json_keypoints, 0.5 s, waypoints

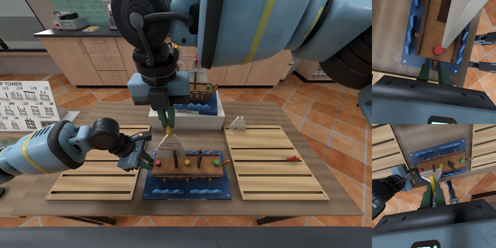R 403 45 311, -1 -4 -100, 0 -100 4, 8. L 403 141 74, 0 -41 -91, -100 0 0, 20. Base. Head 0 47. Camera 178 0 545, 68 0 -73, 0 -100 0
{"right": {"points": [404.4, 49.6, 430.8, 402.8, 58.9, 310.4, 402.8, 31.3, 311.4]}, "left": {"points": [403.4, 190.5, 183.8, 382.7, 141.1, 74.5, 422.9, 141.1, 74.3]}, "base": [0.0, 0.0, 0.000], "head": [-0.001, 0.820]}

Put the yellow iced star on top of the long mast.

{"right": {"points": [402.1, 46.8, 423.5, 402.2, 53.3, 303.3, 402.1, 33.3, 303.9]}, "left": {"points": [403.0, 188.9, 183.8, 382.2, 139.7, 74.5, 422.3, 139.6, 74.3]}, "base": [-0.1, 0.2, 0.000]}
